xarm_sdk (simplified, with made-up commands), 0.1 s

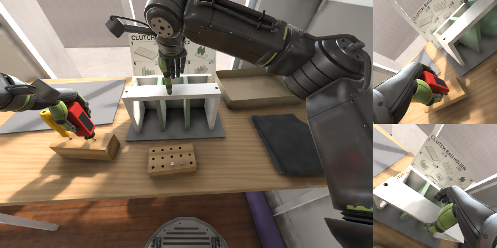R 501 56 219, 0 0 -100, 100 7 0, 74, tips 15 2 124, 21 92 125, 4 92 125, -13 92 121, -27 92 108. L 376 308 166, 2 2 -100, -100 3 -2, 40, tips 15 -19 125, 21 -74 126, 4 -74 125, -12 -70 122, -28 -68 109. Base. Head 0 47. Camera 101 2 453, 68 0 -73, 0 -100 0
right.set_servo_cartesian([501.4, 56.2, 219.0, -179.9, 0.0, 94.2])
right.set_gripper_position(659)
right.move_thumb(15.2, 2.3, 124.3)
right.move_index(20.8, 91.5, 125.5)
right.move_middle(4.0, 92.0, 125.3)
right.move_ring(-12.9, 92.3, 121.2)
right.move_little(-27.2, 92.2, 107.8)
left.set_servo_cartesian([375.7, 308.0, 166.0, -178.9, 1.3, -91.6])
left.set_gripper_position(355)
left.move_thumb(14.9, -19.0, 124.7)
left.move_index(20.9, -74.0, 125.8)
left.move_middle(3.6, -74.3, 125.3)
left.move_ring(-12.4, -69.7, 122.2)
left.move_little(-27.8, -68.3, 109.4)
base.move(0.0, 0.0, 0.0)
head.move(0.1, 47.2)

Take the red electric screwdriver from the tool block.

right.set_servo_cartesian([501.4, 56.3, 218.8, -179.9, 0.0, 94.2])
right.set_gripper_position(454)
right.move_thumb(15.2, 13.7, 124.3)
right.move_index(20.7, 79.5, 125.5)
right.move_middle(4.0, 80.0, 125.3)
right.move_ring(-12.9, 79.3, 121.2)
right.move_little(-27.3, 77.0, 108.9)
left.set_servo_cartesian([375.3, 308.1, 165.8, -179.0, 1.3, -91.7])
left.set_gripper_position(196)
left.move_thumb(16.9, -44.0, 117.7)
left.move_index(20.9, -58.0, 121.8)
left.move_middle(4.6, -66.3, 123.3)
left.move_ring(-12.4, -65.7, 121.2)
left.move_little(-27.0, -69.6, 109.4)
base.move(0.0, 0.2, 0.0)
head.move(-0.1, 47.1)
